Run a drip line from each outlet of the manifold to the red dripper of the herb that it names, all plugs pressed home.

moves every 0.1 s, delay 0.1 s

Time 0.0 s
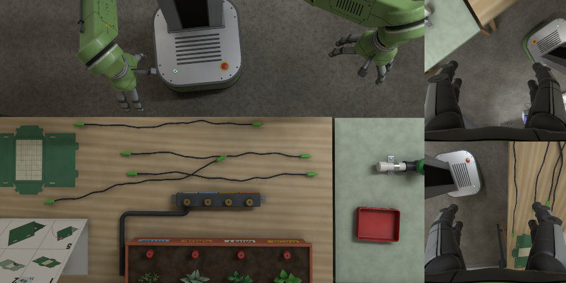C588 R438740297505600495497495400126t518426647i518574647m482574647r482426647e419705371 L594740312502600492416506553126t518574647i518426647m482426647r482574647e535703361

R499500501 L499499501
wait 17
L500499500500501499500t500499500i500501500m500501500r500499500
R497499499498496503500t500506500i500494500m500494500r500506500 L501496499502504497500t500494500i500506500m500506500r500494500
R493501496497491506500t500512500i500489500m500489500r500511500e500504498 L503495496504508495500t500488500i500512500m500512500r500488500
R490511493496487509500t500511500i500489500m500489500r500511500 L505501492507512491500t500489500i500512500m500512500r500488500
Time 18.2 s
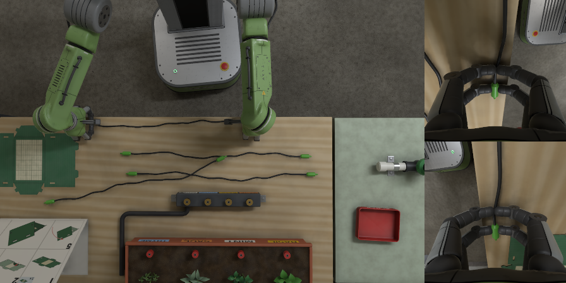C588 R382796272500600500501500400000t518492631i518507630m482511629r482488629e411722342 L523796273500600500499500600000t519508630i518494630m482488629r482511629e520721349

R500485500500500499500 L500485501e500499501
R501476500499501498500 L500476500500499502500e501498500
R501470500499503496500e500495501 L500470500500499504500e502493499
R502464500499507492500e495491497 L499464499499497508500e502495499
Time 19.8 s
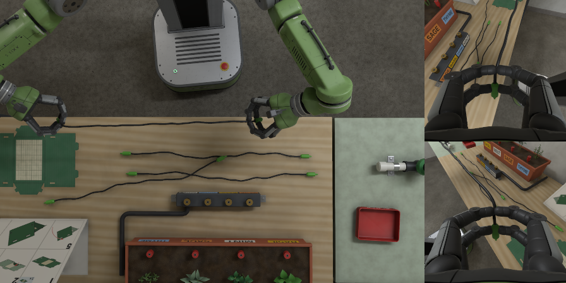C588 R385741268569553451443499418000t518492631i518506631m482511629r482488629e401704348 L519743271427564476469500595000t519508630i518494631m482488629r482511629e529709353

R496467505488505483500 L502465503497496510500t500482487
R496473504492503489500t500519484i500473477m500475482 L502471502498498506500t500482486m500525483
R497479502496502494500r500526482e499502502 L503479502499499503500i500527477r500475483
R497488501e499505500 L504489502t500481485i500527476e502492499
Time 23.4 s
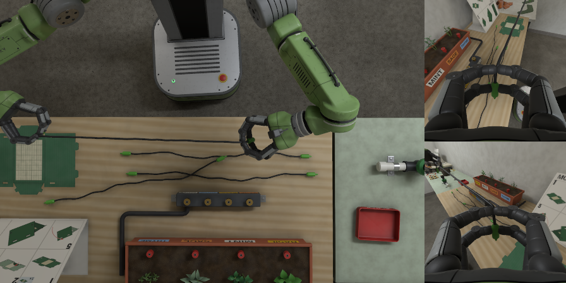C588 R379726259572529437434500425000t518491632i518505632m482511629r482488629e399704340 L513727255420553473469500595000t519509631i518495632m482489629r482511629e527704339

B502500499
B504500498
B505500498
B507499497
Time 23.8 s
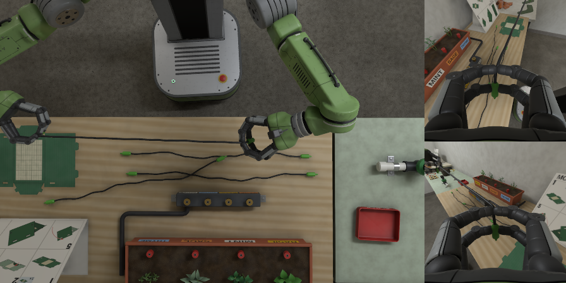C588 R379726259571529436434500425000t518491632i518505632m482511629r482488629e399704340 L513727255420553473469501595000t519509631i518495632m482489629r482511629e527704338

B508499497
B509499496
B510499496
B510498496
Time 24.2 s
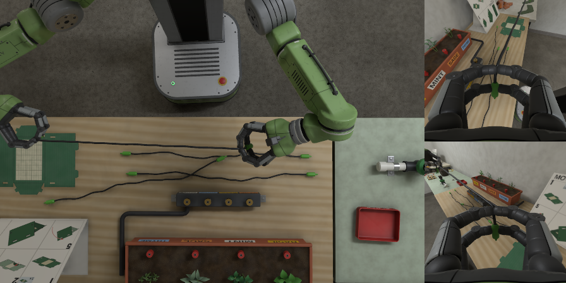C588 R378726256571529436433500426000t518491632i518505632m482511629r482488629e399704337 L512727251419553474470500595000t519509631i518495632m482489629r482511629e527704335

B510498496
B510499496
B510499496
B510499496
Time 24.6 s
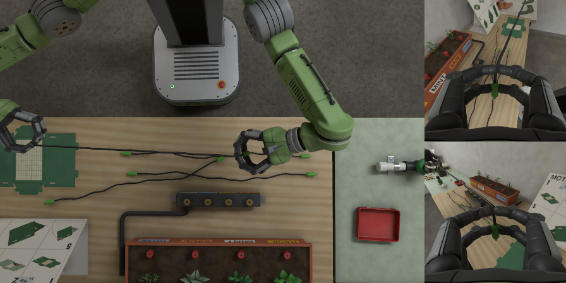C588 R376726252570529435432500427000t518491632i518505632m482511629r482488629e398704333 L510727245419553475471500596000t519509631i518495632m482489629r482511629e526704328

B509499496
B507499497
B506499498
B505499498
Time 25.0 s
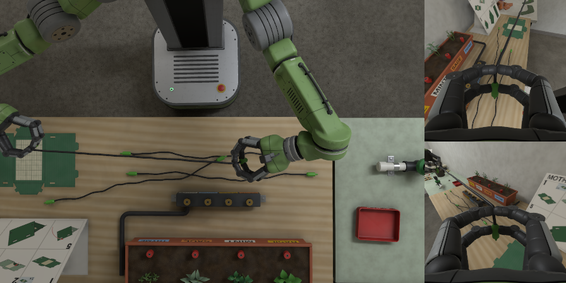C588 R374726250569529434431500427000t518491632i518505632m482511629r482488629e397704330 L508727241419553476472500596000t519509631i518495632m482489629r482511629e525704325

L504499502
B501500499
B501500499
B504500499
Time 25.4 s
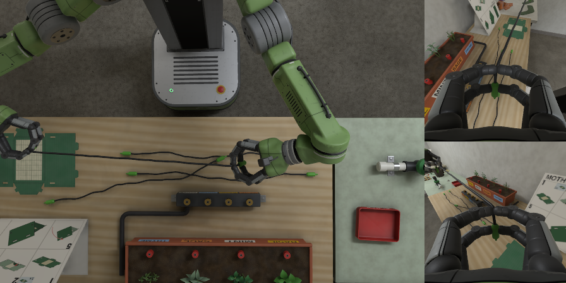C588 R374726249569529434431500428000t518491632i518505632m482511629r482488629e397704329 L508727240419553476472500596000t519509631i518495632m482489629r482511629e525704323

B506499498
B508499497
B509499496
R497500500 B509499496
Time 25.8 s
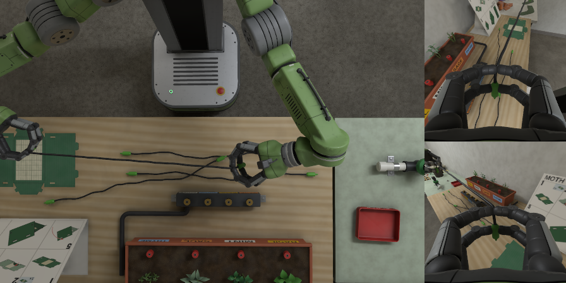C588 R373726247569529433430500428000t518491632i518505632m482511629r482488629e396704327 L507727237418553477473500596000t519509631i518495632m482489629r482511629e524704320

B507499497
B504499498
hold
hold
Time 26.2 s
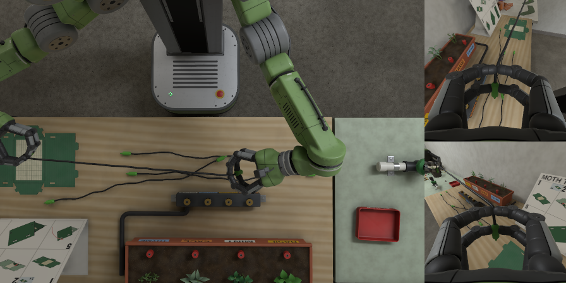C588 R371726244568529433430500429000t518491632i518505632m482511629r482488629e396704325 L505727234418553478474500597000t519509631i518495632m482489629r482511629e524704317

hold
hold
hold
R500500500500500500500 L500500500
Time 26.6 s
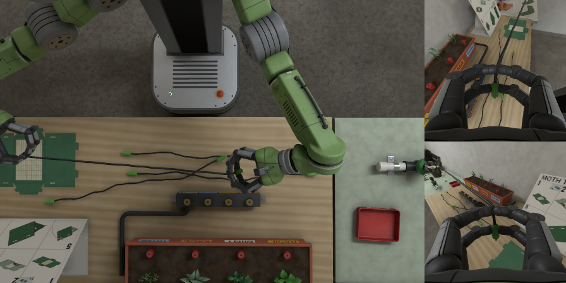C588 R371726245568529433430500429000t518491632i518505632m482511629r482488629e396704325 L505727235418553478474501597000t519509632i518495632m482489629r482511629e524704317

hold
hold
R500502502 L502503502
R500508501e499508499 L502508501e501508499
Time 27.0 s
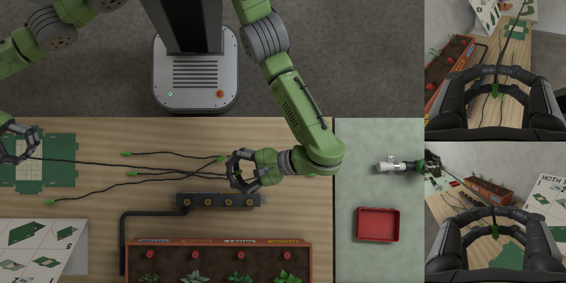C588 R371726245568529433430500429000t518491632i518505632m482511629r482488629e396704325 L505727234418553477474500596000t519509631i518495632m482489629r482511629e523704318

R500515501e499516499 L502515501e501516499
R500522500e499521499 L501522500e501521499
R499526500e499523499 L501527500e500523499
R499526501e499524499 L501527501e500524500
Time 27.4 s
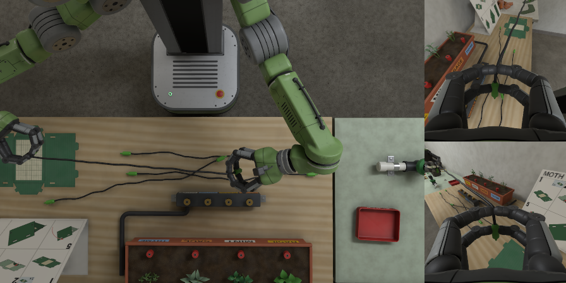C588 R372732245568529433430500429000t518491632i518505632m482511629r482488629e396709325 L505733235418553477474500596000t519509632i518495632m482489629r482511629e523710318

R500525502e499524500 L501524501e500524500
R500524502e500523500 L501523501t499479484e500523499
R500522501e499522499 L502522501e500522499
R500521501e499521499 L502521501r500474482e500521499
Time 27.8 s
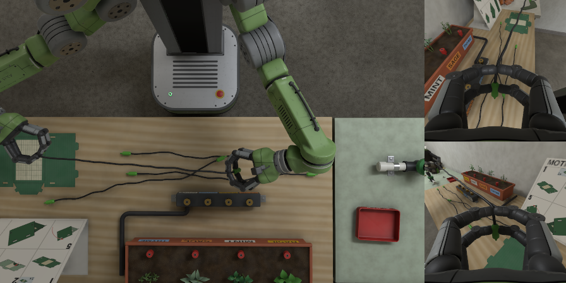C588 R371744245568529433430500429000t518491632i518505632m482511629r482488629e396722325 L505745234418553477474500596000t519509633i518495632m482489629r482511629e523722318

R500521501e499522499 L501522501t500479483e500521499
R500522501e499522500 L501522501e500522500
R500522501e500522500 L501521501e500522499
R500520501e500521500 L501520501e500521499
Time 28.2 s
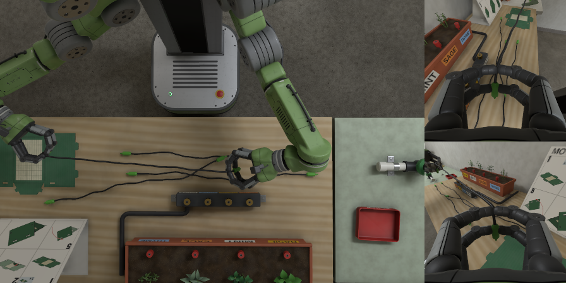C588 R371752245568529433430500429000t518491632i518505632m482511629r482488629e396728325 L505753234418553477474500596000t518509633i518495632m482489629r482511629e523729318

R500516501e499519499 L501516501e500519499
R500510501e499514499 L501510501e500513499
hold
hold
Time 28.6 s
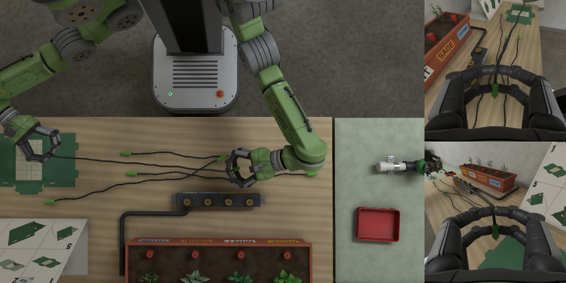C588 R371758245568529433430500429000t518491632i518505632m482511629r482488629e396737325 L505759234418553477474500596000t518509633i518495632m482489629r482511629e524737318

hold
hold
hold
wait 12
R503495497 L500494498499500501500
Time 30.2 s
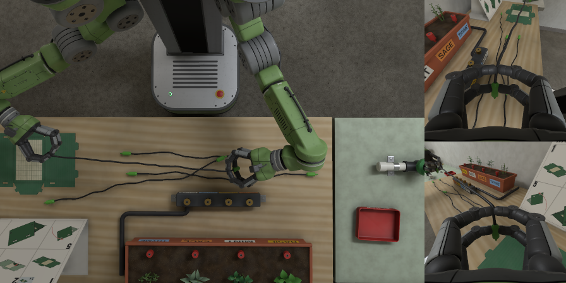C588 R371758245568529433430500429000t518491632i518505632m482511629r482488629e396736325 L505759235418553477474500596000t518509633i518495632m482489629r482511629e524737318

R506490493499499499500 L499487495499500503500
R513490486497498498500 L499485489498499508500
R522495479496497496500 L498487483496498513500
R533500472495497495500 L500489476495496516500
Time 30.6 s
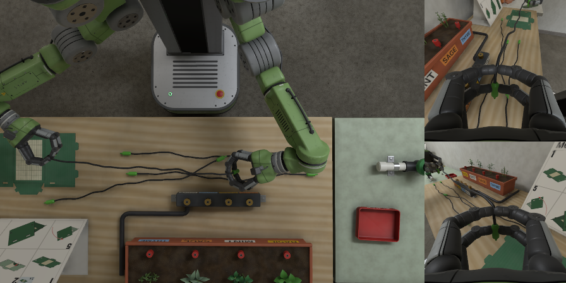C588 R374755242569527433431499428000t518491632i518505632m482511629r482488629e396736324 L505755232415548476473500596000t518509632i518495632m482489629r482511629e525736316

R542502469495497494500 L501489470495495517500
R548502469496496495500 L501487466495494516500
R553502470496496496500 L501486464496494514500
R556502472497497497500 L500485463496493510500
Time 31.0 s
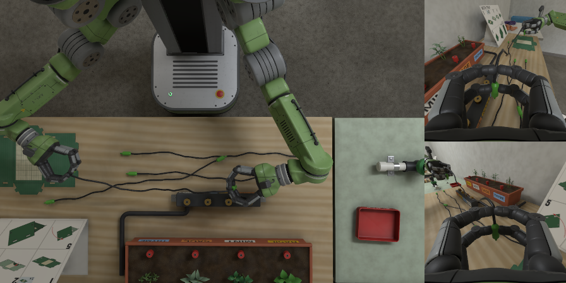C588 R393755227575516436435500424000t518491632i518505632m482511629r482488629e402740322 L505748217408523467466500594000t518509632i518495632m482489629r482511629e529737306

R557502474497498497500 L500485463497493507500
R557501475497499497500 L501485463497493505500
R558501476498499497500 L502485464497492504500
R558499477498498497500 L502486466497491503500
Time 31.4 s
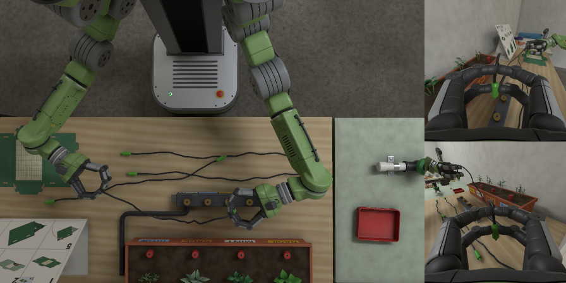C588 R414756217578511438438500422000t518491632i518505631m482511629r482488629e406742322 L505743203409512460459500591000t518509632i518495632m482489629r482511629e531736299

R559499479497498497500 L504488469497491502500
R559497481497498498500 L506490472498489501500
R560497483498498498500 L507492474499487500500
R560496487498501497500e511500496 L508495472498486502500
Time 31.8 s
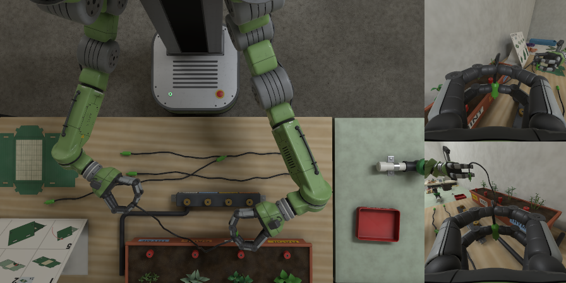C588 R439755208580506440440500420000t518491632i518505631m482511629r482488629e411744319 L507738189415507448448501586000t518509632i518495632m482489629r482511629e532734293

R559497492498504497500e513501503 L508499469497485503500
R552499499498507496500e512502512 L508506468496484505500
R542502505498509495500e509506516 L507512470496485505500e497506497
R529512507499508496500e505503511 L505522478497488504500e496508494
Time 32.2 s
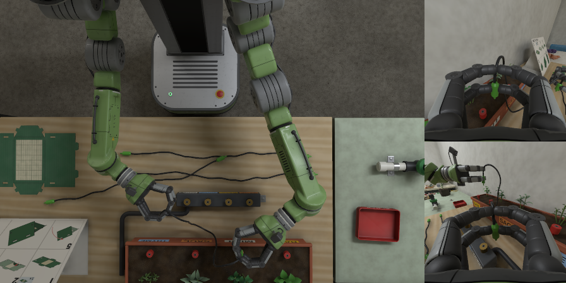C588 R466754204576500435435502424000t518491632i518505631m482511629r482488629e416745322 L512738173428500430430500572000t518509632i518495632m482489629r482511629e531735290

R517523507499505497500e503499504 L503531487498491503500e497510495
R507525505499503498500e502497500 L501531494e498510497
R501520502 L500523499e499506498
R500512501 L500511501500499500500
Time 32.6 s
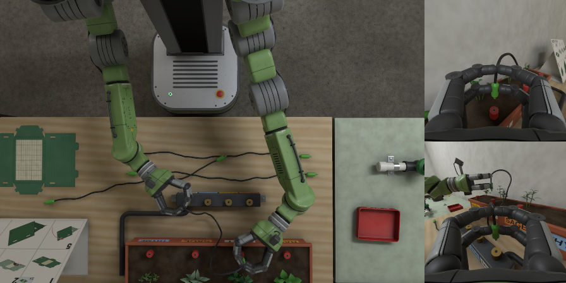C588 R472763206571496430430504428000t518491632i518505631m482511629r482488629e417745323 L514749168436496423423499564000t518509632i518495632m482489629r482511629e530739288

hold
L499499502
hold
hold
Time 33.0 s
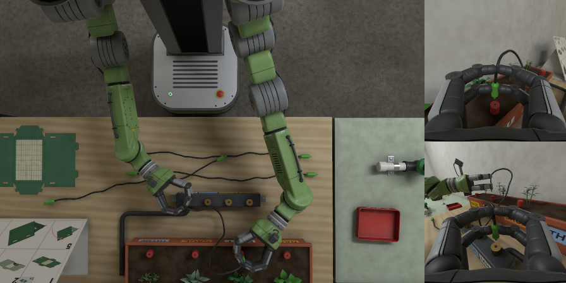C588 R472765206572496430430504428000t518491632i518505631m482511629r482488629e417746323 L514751168436496423423499564000t518509632i518495632m482489629r482511629e530739288

hold
R499499501
R498499501
hold
hold
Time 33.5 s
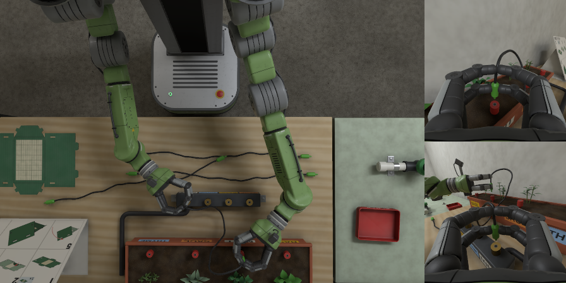C588 R472765206572496430430504428000t518491632i518505631m482511629r482488629e417746323 L514751168436496423423499564000t518509632i518495632m482489629r482511629e530739288

hold
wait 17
R501504502 L499503500
R502508502 L498508500
R501509501 L498509500
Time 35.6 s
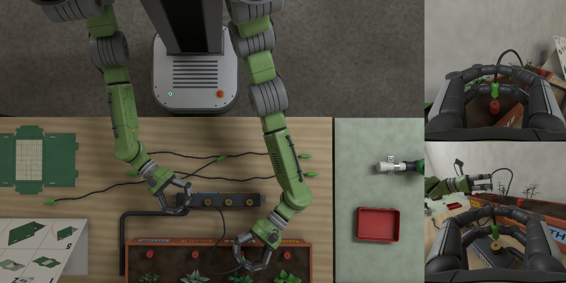C588 R472767206572496430430504428000t518491632i518505631m482511629r482488629e417746323 L513753168436496423423499564000t518509632i518495632m482489629r482511629e530739288

R500507501 L499507501
R499506501 L500505501
R500505501 L500505501
R500507501 L499506501
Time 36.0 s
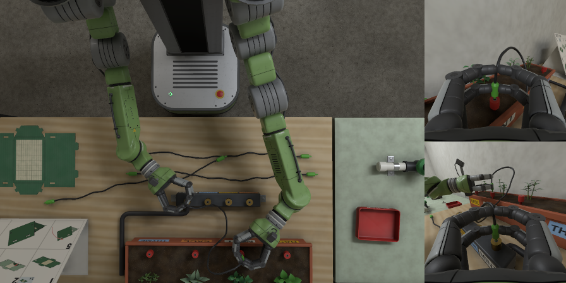C588 R472770206572496430430504428000t518491632i518505631m482511629r482488629e417748322 L513756167436496423423499564000t518509632i518495632m482489629r482511629e530740287

R499509501 L499509502
R499511501 L499513502
R499514501 L500516501
R500516501 L499519500502500500500
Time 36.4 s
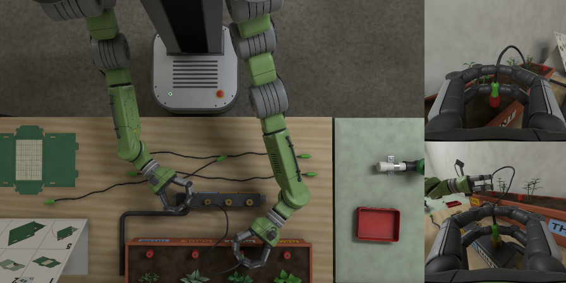C588 R472771206572495430430503428000t518491632i518505631m482511629r482488629e418749322 L513757168436495423423500564000t518509632i518495632m482489629r482511629e530740287

R500519501 L499523500
R500522500 L499526500
R500525500 L499527499502500500500
R500522500 L499526500r500474481
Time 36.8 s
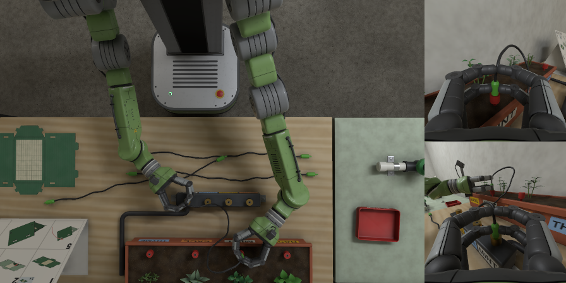C588 R472772206572494430430502428000t518491632i518505631m482511629r482488630e418750320 L513759168436495423423501564000t518509633i518495632m482489630r482512630e531740285

L499525500
R500518501 L499520500m500526481
R499513501 L499514500
R499508501 L499508500
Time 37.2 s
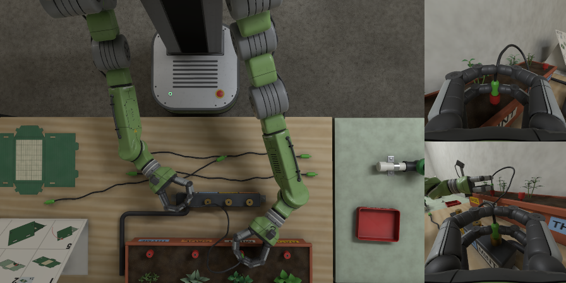C588 R472773206572495430430503428000t518491632i518505631m482511629r482488630e418750320 L513759168437495423423500563000t518509633i518495632m482489630r482511630e531740285

R499504501 L499503500
R499504501 L499502500
hold
hold
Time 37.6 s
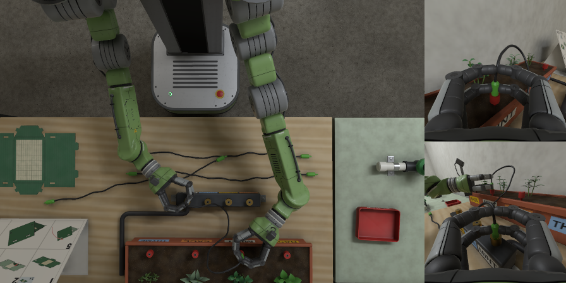C588 R472772206572496430430503428000t518491632i518505631m482511629r482488630e418749321 L513759168436497423423499564000t518509633i518495632m482489630r482512630e530741287

R500500500500500500500 L500500500500500500500
hold
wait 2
R500499501 L500499501500500500500
hold
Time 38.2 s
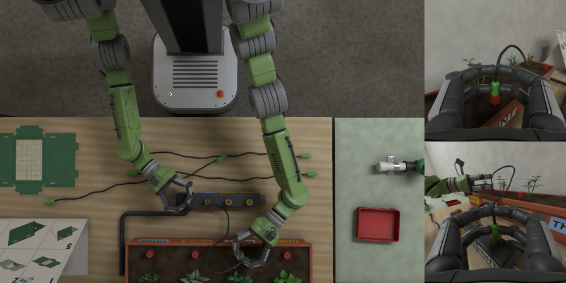C588 R472772206572496430430503428000t518491632i518505631m482511629r482488630e418749322 L513759168436497423423499564000t518509633i518495632m482489630r482512630e530741287

hold
hold
L500499501500500500500
hold
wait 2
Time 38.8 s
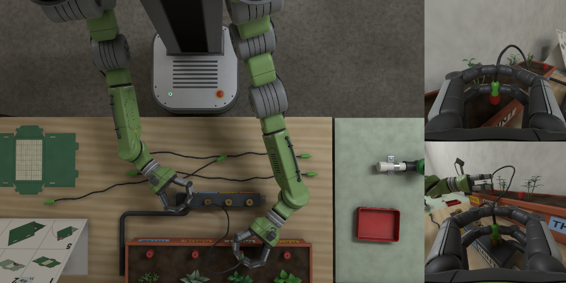C588 R472772206572496430430503428000t518491632i518505631m482511629r482488630e417749322 L513759168436497423423499564000t518509633i518495632m482489630r482512630e530741287

Rt500520484m500475482
Rt500514488i500481483m500481487r500520487 Lt500485488i500519483m500519487r500480487
Rt500501495i500498494m500495496r500505496 Lt500499495i500502494m500505496r500495496
Rt500489499i500513499m500508501r500493501 Lt500510498i500486498m500492500r500507500
Rt500487499i500516500m500510501r500490501 Lt500512499i500484500m500490501r500510501
Rt500487501i500517502m500511502r500490502 Lt500512500i500483501m500489501r500510501
Rt500495500i500508501m500506501r500494501 Lt500505500i500492501m500494501r500506501
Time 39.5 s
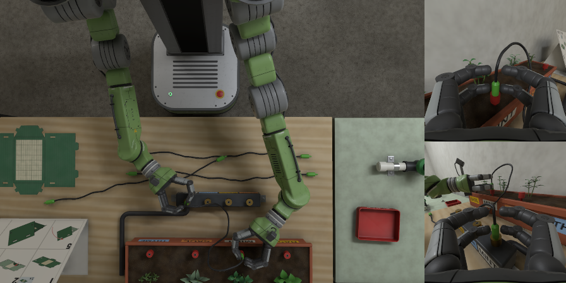C588 R472772206572496430430503428020t518481630i518517630m482518630r482482630e417749322 L514759167437497423423499564019t518519631i518483630m482482630r482518630e530741287

Ri500502500m500502500r500498500 Lt500501500r500502500
Rt500502500 Lt500499500i500501500r500499500
Rm500499500r500501500 Lm500501500
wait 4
L498499502499500500500
hold
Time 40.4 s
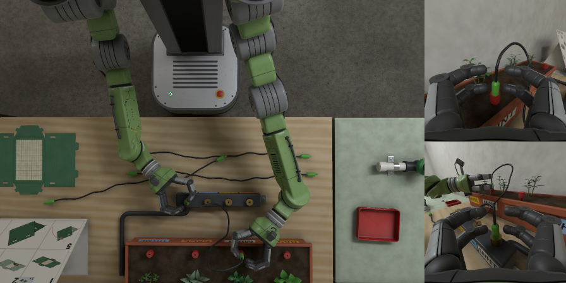C588 R472772206572496430430503428026t518479631i518521630m482521631r482479631e417749322 L514759168436497423423499564026t518521630i518479630m482479630r482521630e530741287

hold
hold
R492499510 L507498509
R484499519501499501500 L515495519501501499500
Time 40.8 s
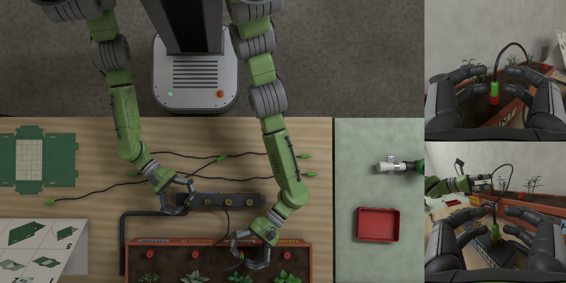C588 R472772206572496430430503428026t518479631i518521630m482521631r482479631e417749323 L513759168436497423423499564026t518521630i518479630m482479630r482521630e530741289

R482495526502498503500 L522488530502503497500
R484491529503496505500 L526480536504505494500
R488492530506495507500 L531478541509506490500
R490495528509495510500 L535480543514505487500
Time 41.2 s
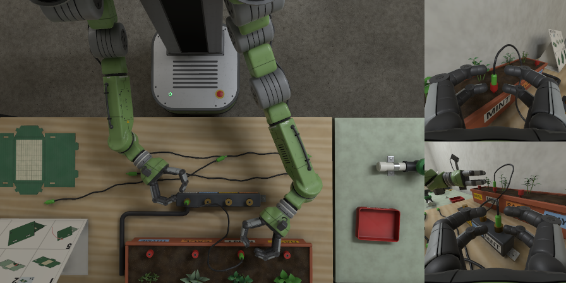C588 R466771215574501432432503426026t518479631i518521630m482521631r482479631e416746332 L522755179434502425425500566026t518521630i518479630m482479630r482521630e532742296

R491497524511495514500e500485518 L538487545519503483500e506489510
R490499520512496516500 L539496546522500480500
R492502518512494518500e500494507 L537510548522500478500
R495505518511490520500e500500499 L531523548521503477500
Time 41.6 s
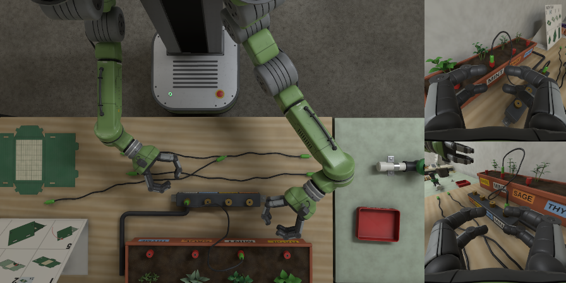C588 R462770226575525439437502423026t518479631i518521630m482521631r482479631e416739340 L537750198436535432427500569026t518521630i518479630m482479630r482521630e536738304

R495508518511486521500e500505490 L522536546519508476500e498485509
R494509517510484521500e500505482 L514541543516512476500e495489508
R489509515509484521500e499504478 L509543541515515477500
R482507513509485521500e499503476 L508540539514517478500e497501501
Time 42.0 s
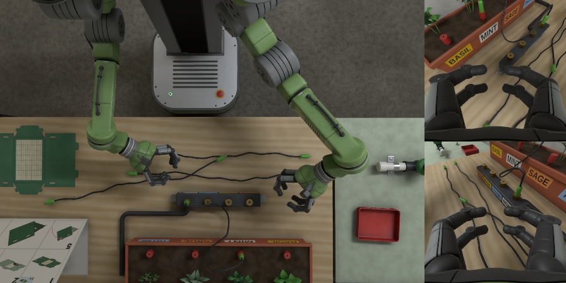C588 R459774234572555458451497413026t518479631i518521630m482521631r482479631e416740337 L548764217449570451434505575026t518521630i518479630m482479630r482521630e535733309

R475506511509486522500e499499475 L511532535513519479500e496500499
R469507509508486523500 L513525531512520479500e496502498
R465507508507487526500 L515515526510521479500
R463505508506487528500 L516506523509521479500
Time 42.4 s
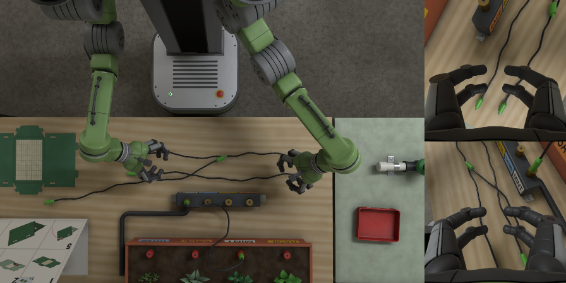C588 R447779239554582481473496404026t518479631i518521630m482521631r482479631e415739326 L554780234467592480461506592026t518521630i518479630m482479630r482521630e532735310

R461499510507487530500 L517495521508521480500
R461495513507487531500 L515490519507520481500
R466500513506489528500 L513498516506517483500
R472512511505492522500 L510511513505513487500
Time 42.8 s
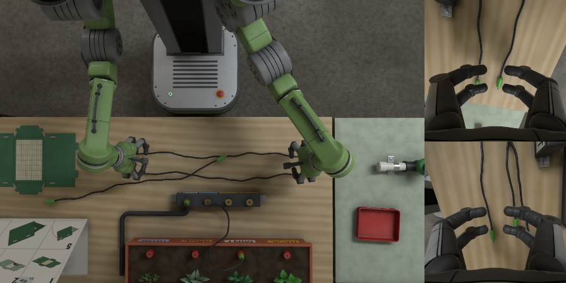C588 R432779243522597494490496401026t518479631i518521630m482521631r482479631e416734322 L561779242488599495487504599026t518521630i518479630m482479630r482521630e530734310

R483519506504495513500 L505519508503507493500
R494520502502497506500 L501520503501503497500
R499513501 L500512501
L500504501
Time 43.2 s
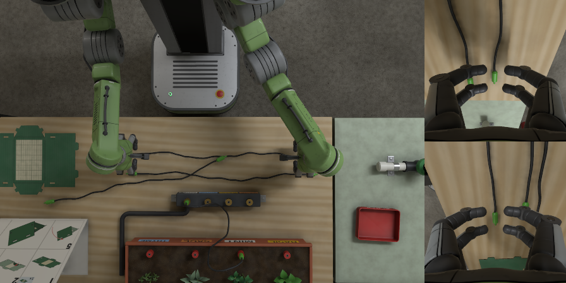C588 R423787246500600501498501400026t518479631i518521630m482521631r482479631e417737322 L564787246500600500500500600026t518521630i518479630m482479630r482521630e528740312

hold
hold
R499506501 L500506501
R499513502500499500500 L500513500
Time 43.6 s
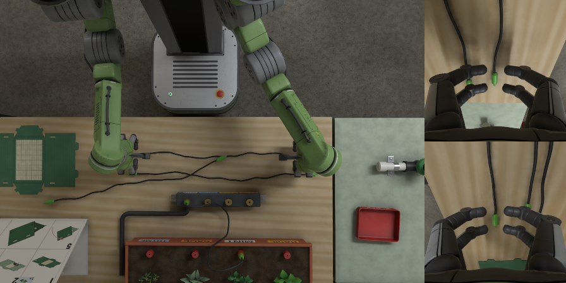C588 R423787246500600500499500400026t518479631i518521630m482521631r482479631e417737322 L564787246500600500500500600026t518521630i518479630m482479630r482521630e528741312

R499517502 L500517500
R500517501 L500516500
R500513501 L500513501
R499509501t500502500i500497500m500497500r500503500 L499509501t500498500i500502500m500503500r500497500
